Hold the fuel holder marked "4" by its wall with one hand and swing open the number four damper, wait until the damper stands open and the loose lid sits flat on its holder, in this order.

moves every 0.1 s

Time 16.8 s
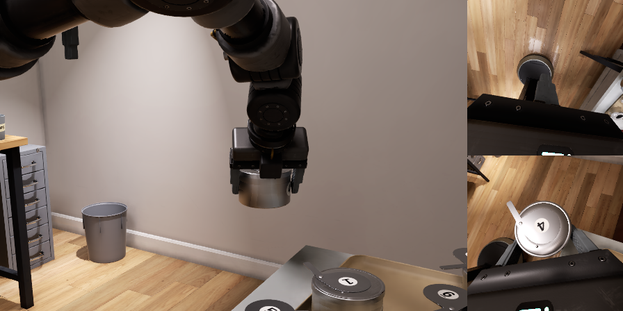C513 R510565461497578562600500505087e489483364 L415514527500600500587500451000e346431513

R456499542501487500500 L507517502499501495500
R455499543500487500500 L512527504499501492500
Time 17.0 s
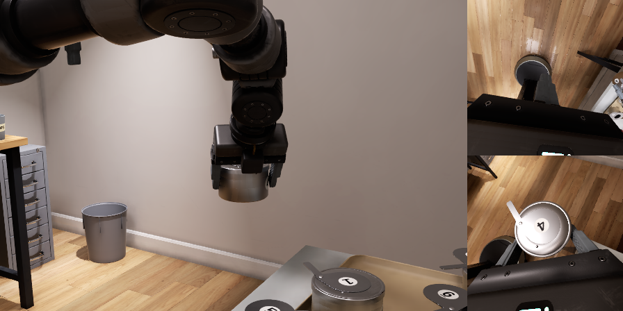C513 R502565469491578562599500514087e492489367 L416518527504600500586496450000e346432515

R455499542500487500500 L515533505498501490500
R456499541500487501500 L517537506498501488500
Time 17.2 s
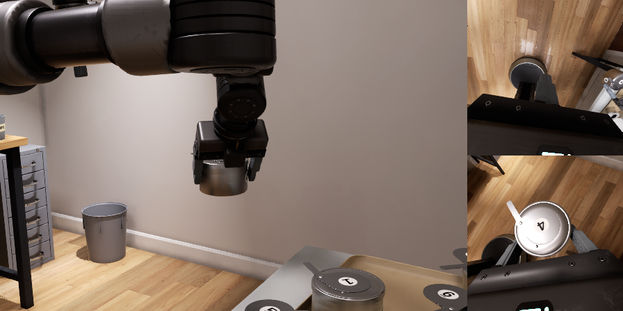C513 R493565477486578561597500523087e497499372 L420525528511599498586490450000e347435520

R456499541500487500500 L518538505498502486500
R456499542500487500500 L518538505498502485500
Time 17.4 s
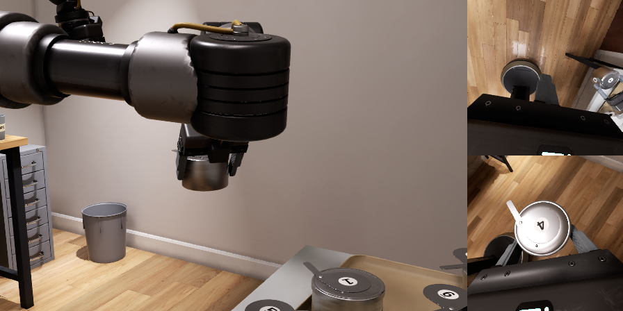C513 R484565485480578560595500531087e501514381 L423533529520598497584481449000e347439527

R456499542500487500500e513553566 L518537505498502485500
R454499542500487500500e510529566 L517536505499502486500
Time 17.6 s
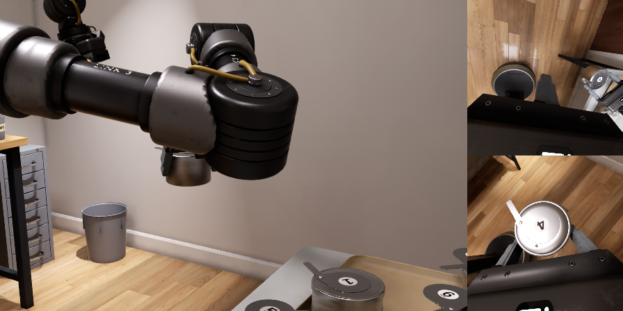C513 R476565493475578558592500540087e504527394 L427540530530595495581472448000e347444533

R455498541500488500500e508509562 L515533505499501488500
R455498541500489500500e506500560 L512526503499501491500
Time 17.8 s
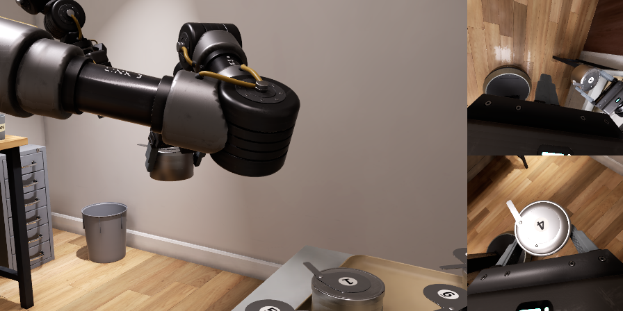C513 R467565502471578555588500547087e505529406 L430546531537593494578466448000e348448537

R457499540500490500500e504494556 L508520503499500494500
R460499537501491500500e500494553 L505510501
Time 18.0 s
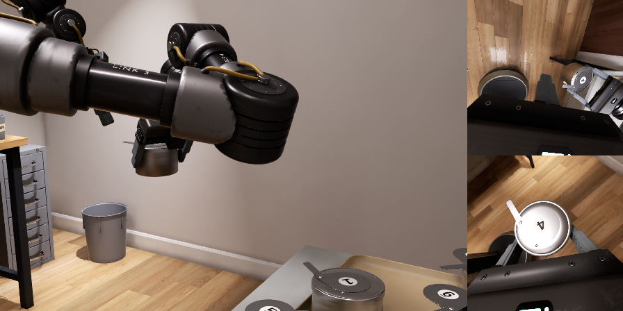C513 R459565510467578553585500553087e506528418 L431550531540592494577463448000e349452540

R465499532501492500500e497495547
R471498525500494501500e497495536
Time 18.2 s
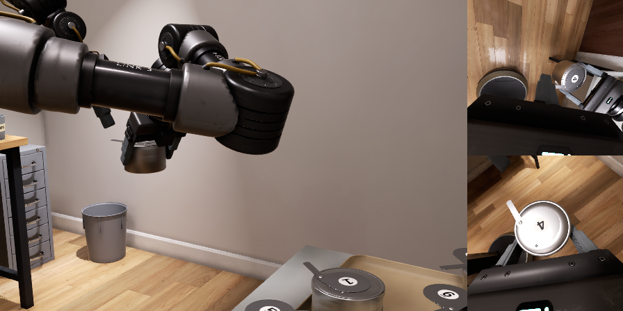C513 R452565516464578551582500557087e506527428 L432550531540591494577463448000e350453540

R479498519500496501500e496494529 L499499500
R488499511
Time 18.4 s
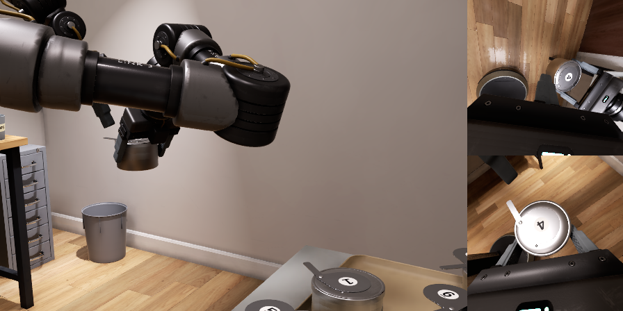C513 R448564519463578550581500559087e505526434 L432550531540591494577463448000e350453540

R494500505
hold
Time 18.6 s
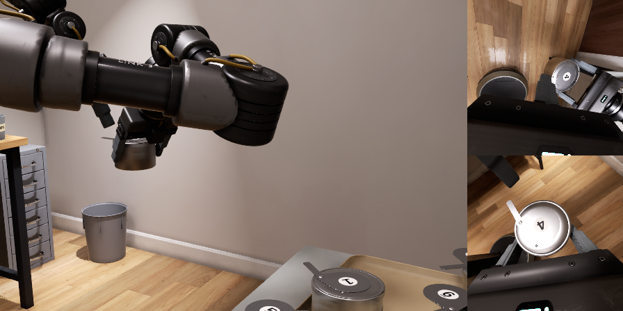C513 R447565520463578551581500559087e505526436 L432550532540591494577463448000e349453540

hold
hold
R500499500
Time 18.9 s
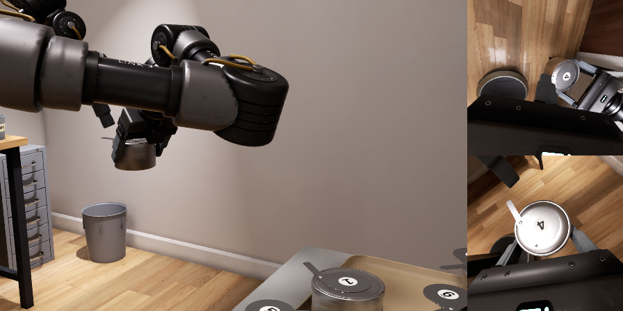C513 R447565520463578551581500559087e505526436 L432550531540591494577463448000e349453540

hold
L501503499
L502509497
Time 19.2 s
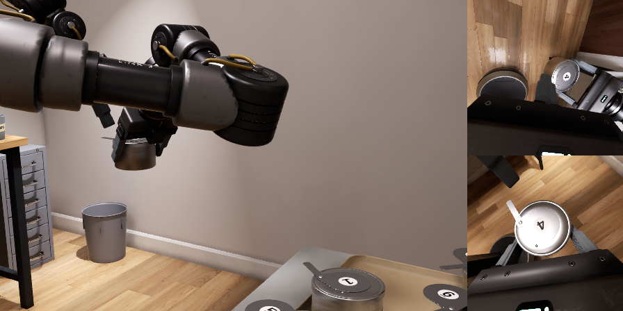C513 R447565520463578551581500559087e505526436 L432551531540591494577463448000e350453540

L503515496
L503517497
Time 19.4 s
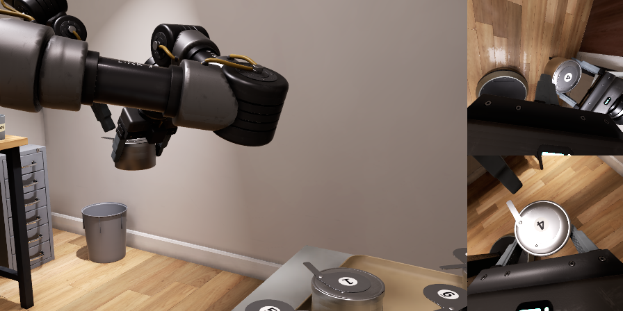C513 R447564520463578551581500559087e505526436 L432553531540591494577463448000e351455541

L502514496
L500510495
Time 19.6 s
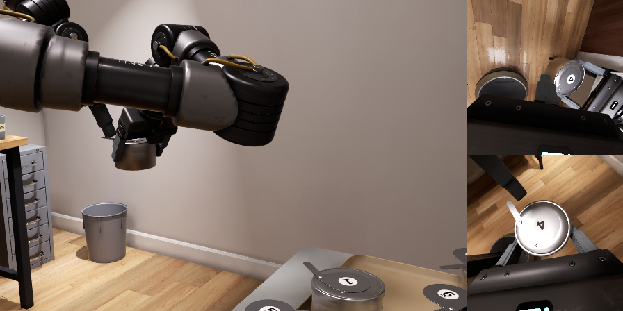C513 R448565520463578551581500559087e505526436 L433556530540591494577463448000e353457541

L497505492
L494502491
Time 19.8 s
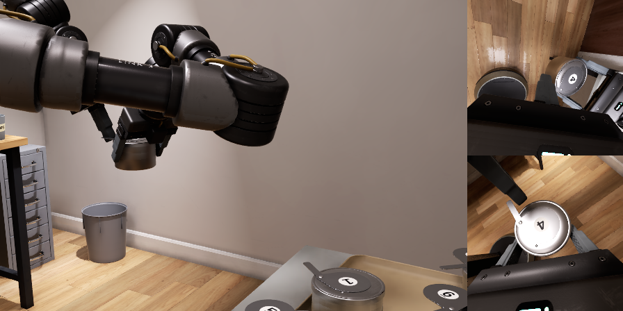C513 R448565520463578551581500559087e505526436 L433558529540591494577463448000e353457541

L493500489
L493500489
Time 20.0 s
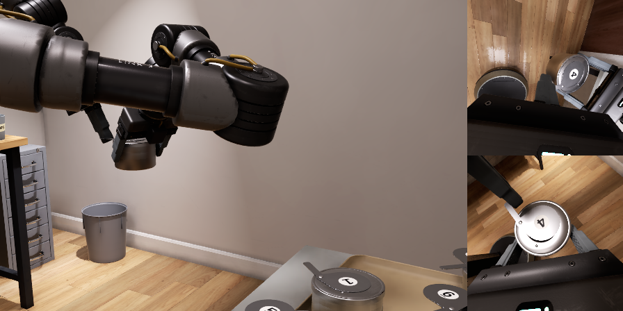C513 R448565520463578551581500559087e505526436 L431558527540591494577463448000e353457541

L493500486
L494499484
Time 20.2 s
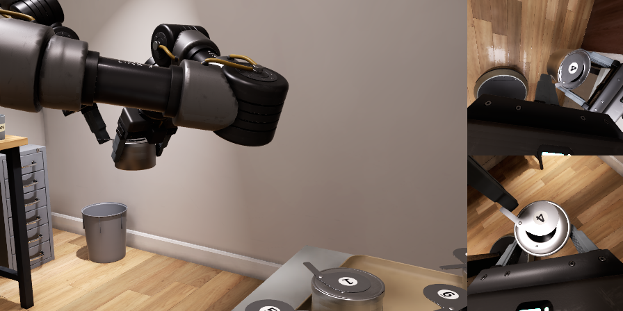C513 R447565520463578551581500559087e505526436 L430558524540591494577463448000e353456540

L496499482
L499500482
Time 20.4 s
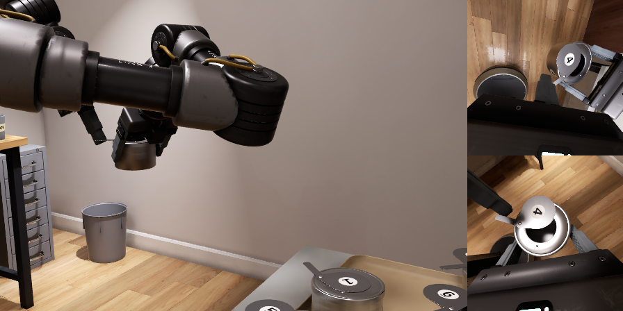C513 R447565520463578551581500559087e505526436 L429558521540591494577463448000e353455539

L502500482
L504500483
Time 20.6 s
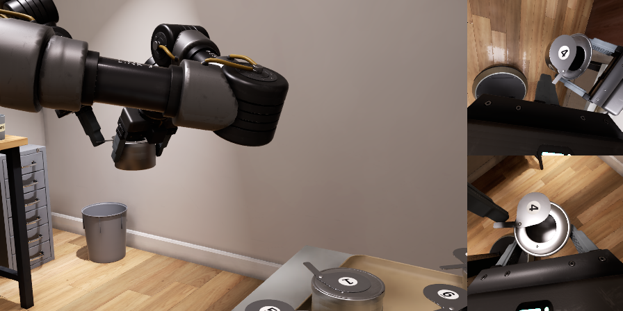C513 R447565520463578551581500559087e505526436 L429558518540591494577463448000e355455538

L505499486
L504500490
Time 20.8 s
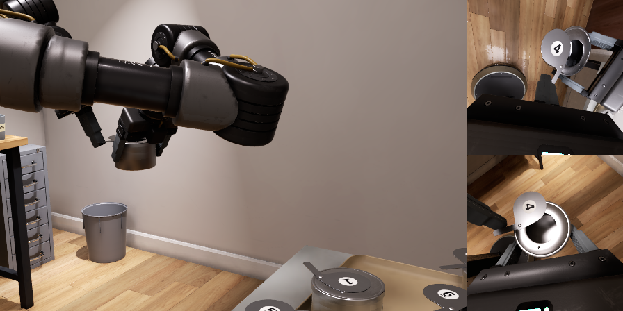C513 R448565520463578551581500559087e505526436 L430558514540591494577463448000e356455536

L504500494
L502500497
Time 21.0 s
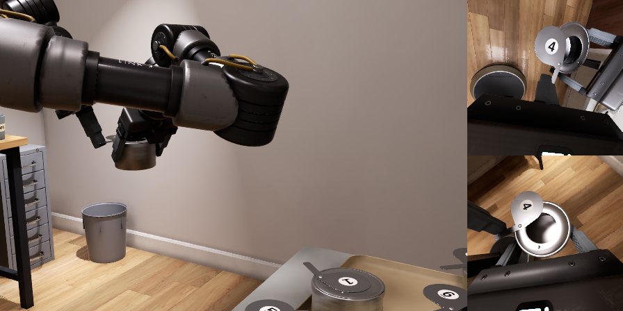C513 R448564520463578551581500559087e505526436 L431558513540591494577463448000e357455535

L497498500
L487495504e490491502
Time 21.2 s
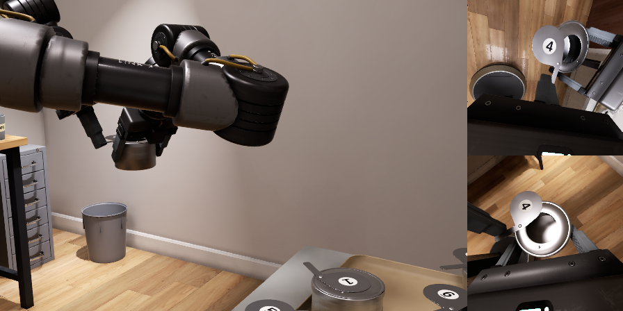C513 R448565520463578551581500559087e505526436 L431558513540592494577463448000e357454535

L479488509
L474481513
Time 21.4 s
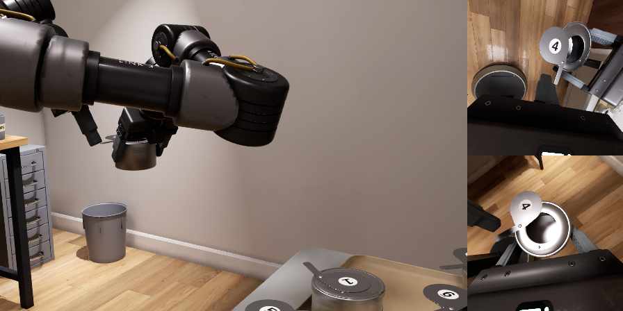C513 R448565520462578551581500559087e505526436 L427556514540591494577463448000e354452536

L476478514
L479480513
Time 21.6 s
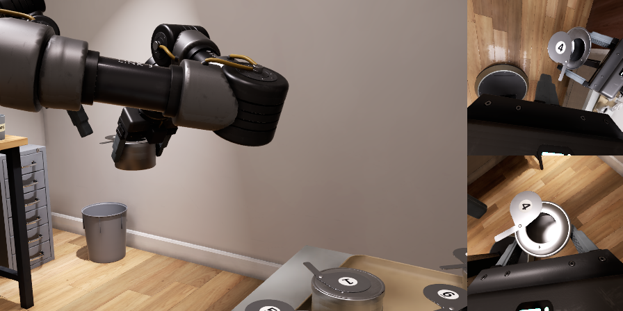C513 R447564520463578551581500559087e505526436 L422552517540591494577463448000e348448538

L486486509500501500500
hold
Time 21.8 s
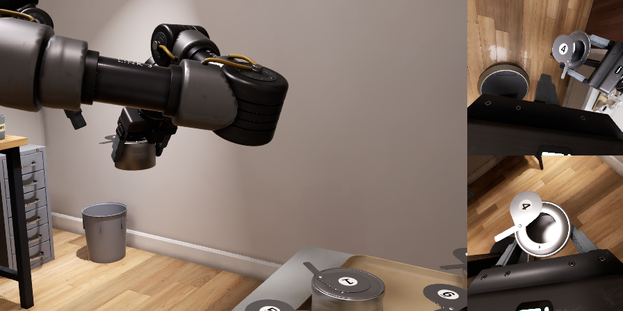C513 R447565520463578551581500559087e505526436 L420549519540591494577463448000e343446539

L499498501
L500500500
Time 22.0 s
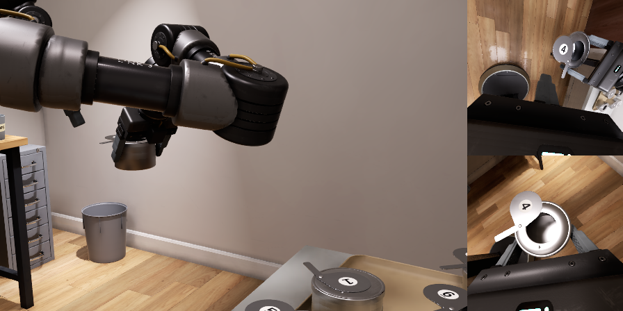C513 R447564520463578551581500559087e505526436 L419548520540591494576463447000e343446539

hold
L500501499
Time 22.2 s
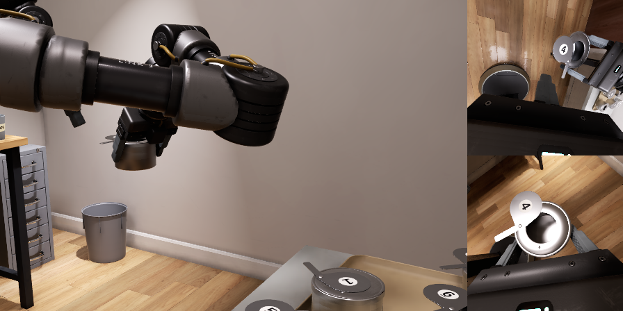C513 R448565520463578551581500559087e505526436 L419548520540591494576463447000e343446539

L505507494
L511514487
